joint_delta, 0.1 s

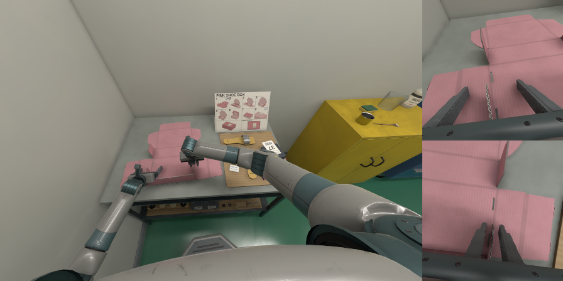R joints 47 8 -76 78 36 -83 69, 598 31 49, 21 -1 -98, -2 -100 0, 29. L joints 0 25 -18 95 6 -41 26, 618 310 21, 75 -3 -66, -3 -100 2, 116. Torso joints 914. Base. Head -8 50. Camera 127 -11 835, 64 -9 -77, -14 -99 0

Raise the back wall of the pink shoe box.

R512496505487505500490504 L491483508476464544503500 T499 B500500500
